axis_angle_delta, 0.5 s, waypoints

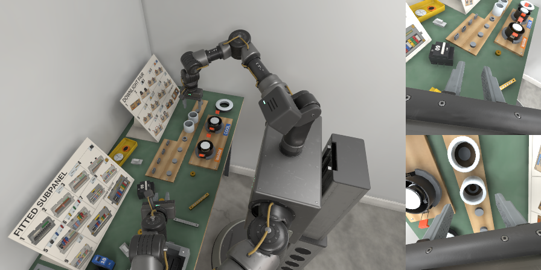R 526 -423 97, 0 0 -100, 100 1 0, 72. L 450 145 160, 30 -78 -54, -93 -36 0, 30. Base. Camera 148 536 1024, 21 -63 -75, -95 -30 -2

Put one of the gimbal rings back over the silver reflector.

right position: -0.1 0.0 -5.3; rotation: -0.31 -0.95 0.09 0.1
left position: 0.0 0.0 0.0
base: 0.0 0.0 0.0
